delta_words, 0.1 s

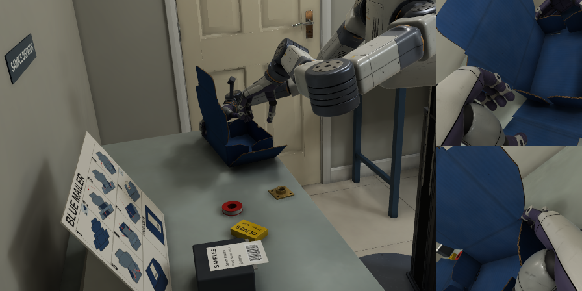R -28 574 1562, 28 11 -95, -96 2 -28, 96, tips 25 -32 111, 21 124 112, 4 125 113, -12 126 110, -29 121 89. L 80 467 1298, -3 100 2, 86 3 -51, 46, tips 15 -16 124, 21 -78 125, 4 -78 125, -12 -79 121, -27 -81 109. Base. Camera 1440, -3 39 92, 100 9 0

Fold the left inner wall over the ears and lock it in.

R right 1 down 8 near 1 tipleft 2t478503500i501498501m501500500r500500500l500500500 L right 6 down 14 near 51 tipaway 5 cw 8 tipleft 7t500500500i500500500m500500500r500500500l500500500 B500500500
